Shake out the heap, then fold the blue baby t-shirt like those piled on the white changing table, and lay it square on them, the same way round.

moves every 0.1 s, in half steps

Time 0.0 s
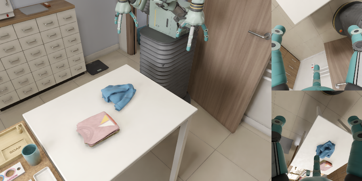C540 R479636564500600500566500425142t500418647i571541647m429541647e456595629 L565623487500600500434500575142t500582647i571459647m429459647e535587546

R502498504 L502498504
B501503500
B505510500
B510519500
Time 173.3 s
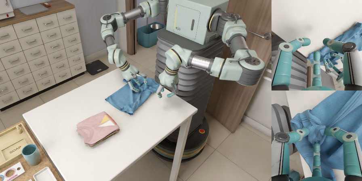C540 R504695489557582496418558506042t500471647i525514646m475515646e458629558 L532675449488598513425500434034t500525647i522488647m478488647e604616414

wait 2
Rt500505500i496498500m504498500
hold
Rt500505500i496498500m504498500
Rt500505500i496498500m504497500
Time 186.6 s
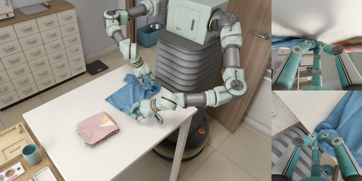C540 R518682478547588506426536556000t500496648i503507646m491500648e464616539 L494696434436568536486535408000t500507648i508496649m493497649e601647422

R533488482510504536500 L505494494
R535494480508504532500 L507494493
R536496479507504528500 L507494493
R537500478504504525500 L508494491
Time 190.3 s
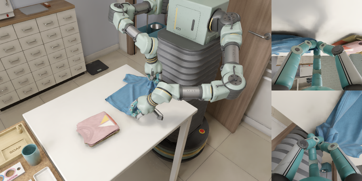C540 R524677473522597506423514562014t500511641i481506635m498486641e473603527 L494693432447581526490524404000t500508648i508496649m493497649e595638420

R485500519480502487500 L490494510478500477500
R482500519480502487500 L490492510477500475500
R482502519478502485500 L490492510477500475500
R481502520480502484500 L489492512476500472500
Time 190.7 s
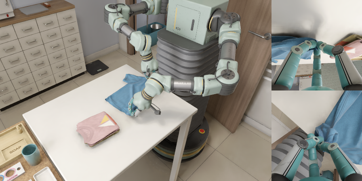C540 R522677475529596496424525561014t500511641i481506635m498486641e466607536 L493693433457589516492514401000t500508648i508496649m493497649e587633420

R479504522480502481500 L489492512475500471500
R478506523480502481500 L489492512474500470500
R477508522481502479500i495480489 L489490512472500468500
R477510522479502478500 L488490513472500468500
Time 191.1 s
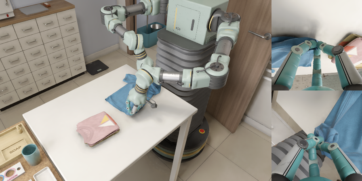C540 R518679478539591483429541557014t500511641i481506635m498486641e460614548 L491692434474597501493499400000t500508648i508496649m493497649e576626423

R477510522479502478500 L488492513474500470500
R477510522479500478500 L488494513475500471500
R478512523479500478500i495480488 L488494513474500473500
R479516522478500477500 L488494513475500474500
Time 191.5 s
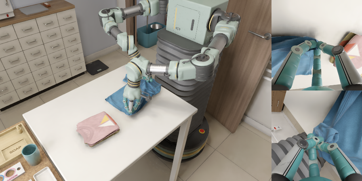C540 R514680481550582472435556552014t500511640i480506635m498486641e456622561 L489691436490599486492485401000t500508648i508496649m493497649e563621430

R479520522478500477500 L489494512477500475500
R478520521478500477500 L491494513478500477500
R478520521479500478500 L491496513479500478500
R481520518481500479500 L492498512481500479500
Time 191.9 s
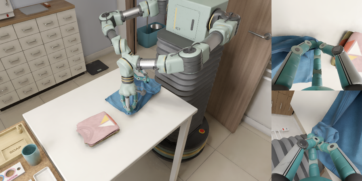C540 R511684485560571463444570543015t500511640i480506635m498486641e455632573 L487691437503596473489474404000t500507648i508496649m494498649e553618438

R488514513487500485500 L495496509
L499496504493500493500
hold
hold
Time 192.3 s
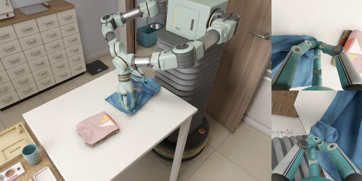C540 R509685486564565459448576539015t500511640i480506635m498486641e455637578 L486691438509594467488469406000t500507648i508496649m494498649e548618442

hold
R503498500
hold
hold
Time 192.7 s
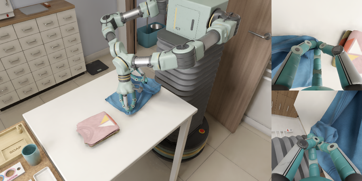C540 R509685486564565459448576539015t500511640i480506635m498486641e455637578 L487691438509594467488469406000t500507648i508496649m494498649e548618442

R504498498 L504498501
L506500500
hold
hold
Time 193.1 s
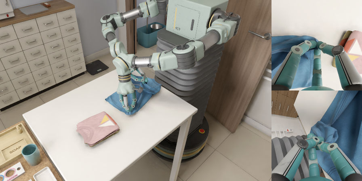C540 R509686486564565459448576539015t500511640i480506635m498486641e455637578 L487691438509594467488469406000t500507648i508496649m494498649e548618442

hold
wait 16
R503498503499500499500 L501496501
R497504506494500495500 L499498504496500493500
R492512512490498488500 L496500507490500488500
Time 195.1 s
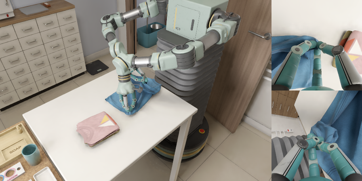C540 R509686486565563458449577538015t500511640i480506635m498486641e456637578 L487691438511594466487468406000t500507648i508496649m494498649e548618442

R485520516485498481500 L491504513484500482500
R479524519481496477500 L486506517479500478500
R478528521481496474500 L482510519478500477500
R479530519479494475500 L481514520478500477500
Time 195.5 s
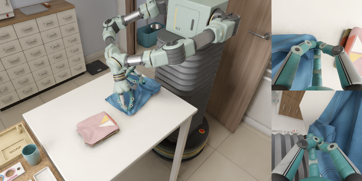C540 R506690489573550454459587528015t500511640i480506635m498486641e458645585 L484693440522587456483459410000t500507648i508496649m494498649e540620453

R484532518482492478500 L479518522479500478500
R488528513487492482500 L484520520482500481500
R493518507491494489500 L489512515488500486500
hold
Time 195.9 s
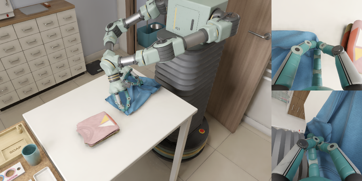C540 R503694492580538453467592520015t500511640i480506635m498486641e462653587 L481696443531580449478453414000t500507648i508496649m494498649e531627470

R501500501499500499500 L503498503
hold
L507498501499502501500
R503498500
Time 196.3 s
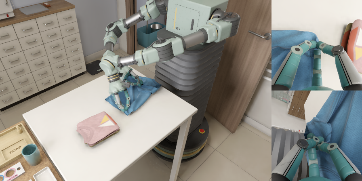C540 R503694491580538453468592520015t500511640i480506635m498486641e462653587 L481696443531580448478453415000t500507648i508496649m494498649e531628472

hold
L507496501500500500500
Rt500507494i495485491m524497482 L506494500t500475483i467519472m532517472
Rt500494501i507492500m511503493 L506492500t500488491i482510485m517508485
R503494500t500479506i523502509m494513503 L506492503t500504498i500500496m499497496
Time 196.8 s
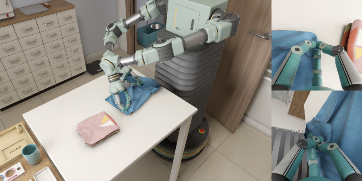C540 R503695491580538453468592520014t500510641i480506635m497485641e462653587 L481696443531580448478453415000t500508647i508496648m494498648e531628472

Rt500475506i530506511m486518505 L506490503t500509499i507496498m492493498
Rt500475506i534507512m487519505 Lt500511501i507496499m491492500
Rt500476504i535506511 Lt500508501i507496500m491493501
Rt500491500i519500504m500510501 Lt500502501i503498501m496498501
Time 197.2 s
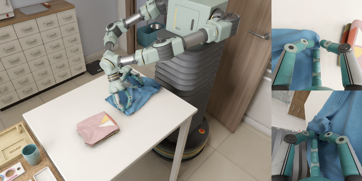C540 R503694491580538453468592520017t500483646i513511646m484502646e462653587 L481695443530580448478453415018t500518647i515492646m486491646e531627472

Rt500500499i504498501 Lt500499500i500499501
Rt500505499i496497499 Li499500500m501501500
Rt500503500i495498499 Lt500495498i494503498m506503498
Rt500501501 Lt500494498i493504497m507504497
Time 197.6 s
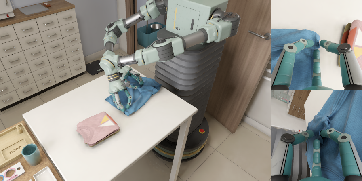C540 R503694491580538453468592520019t500483646i517509647m486508646e462653587 L481695443531580448478453415017t500516646i514492646m486492646e531627472

Ri498500500 Lt500496498i496503498m504503498
Lt500499500i499501500m501501500
Li501499501m499499501
Lt500501501i502499501m498499501
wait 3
L507496501
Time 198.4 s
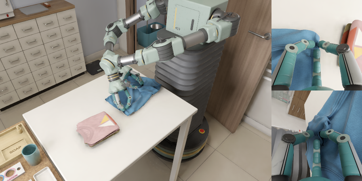C540 R503694491580538453468592520018t500483647i515509647m486508646e462653587 L481695443531580448478453415011t500513646i512493646m488493645e531627472

L510494501i501499501m499499501
Lt500501501
hold
hold
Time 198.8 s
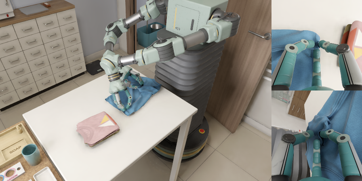C540 R503694491580538453468592520018t500483647i515509647m486508646e462653587 L481695443530580448478452415013t500514647i513493646m487493646e531627470

Lt500499500
Lm501500500
hold
R496492504 L497492506i499500500
R483486512 L481486515
R471478519 L471476522501500501500m500501500
R461468524 L474464525503500506500t500503500i501500500m499500500
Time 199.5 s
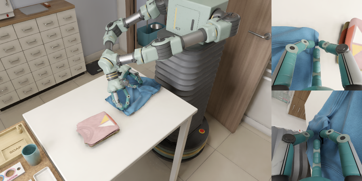C540 R501693493580538453468592520018t500483647i515509647m486508646e461652588 L478693445531580448478453415011t500513647i512493646m488493646e529627478

R457458528 L487452520509500511500t500504500i503499500m497499500
R454452526 L499446513516500518500e523438417
R455452521 L510444504522500523500
R454460517502500504500 L517450502526502525500
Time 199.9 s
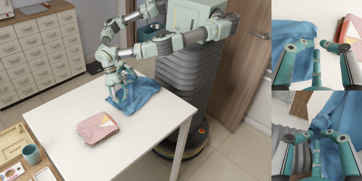C540 R493686497580538453467592520018t500483647i515509647m486508646e459647592 L475686448524585454481457412017t500517647i514492646m485492646e531619469

R450468516506502508500 L520458502528502523500
R448472514509504514500 L524464501528504523500
R447474510513506521500 L531468496528504523500
R448476506516506526500 L538470489528504523500
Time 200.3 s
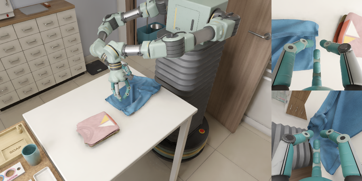C540 R484682500576545453462589524018t500483647i515509647m486508646e457641595 L478680448511594467484469406018t500517647i515492646m485492646e540611452

R452478499519508532500 L543476486528502520500
R457482496522508535500e482440484 L547480481525502518500
R462486491522510535500e484438479 L549484480523502516500
R463488490522510535500e486444474 L549488480520502513500
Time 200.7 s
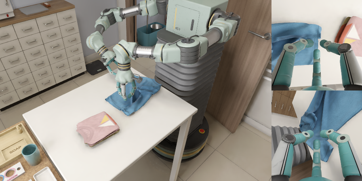C540 R476679500564563457449578537018t500483647i515509647m486508646e454631594 L485677446501598482485482403018t500517647i515492646m485492646e552610438

R468490487522510535500 L549490480520502511500
R474490484522510535500 L549494480519502509500
R481492485518508531500 L543496480514502508500
R490494490512506519500 L532498486
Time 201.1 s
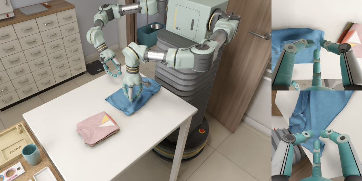C540 R470679498549579463438561549018t500483647i515509647m486508646e452623589 L492676442495600492485492401018t500517647i515492646m485492646e563611429

L517496494504500504500
R500498500
hold
L501498501
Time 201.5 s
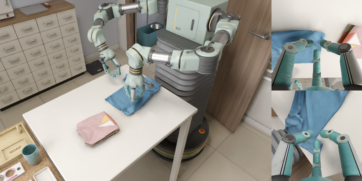C540 R469679497545582464436558551018t500483647i515509647m486508646e452622588 L494676442493600494485493401018t500517647i515492646m485492646e566612427

hold
hold
L503498500
R504496498 L500500500
hold
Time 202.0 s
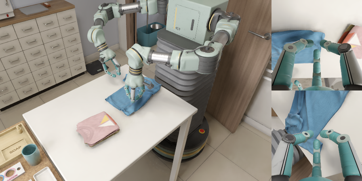C540 R469679497545582464436558551018t500483647i515509647m486508646e452622588 L493676441493600494485493401018t500517647i515492646m485492646e566612427

hold
hold
hold
B502501500
B510506500
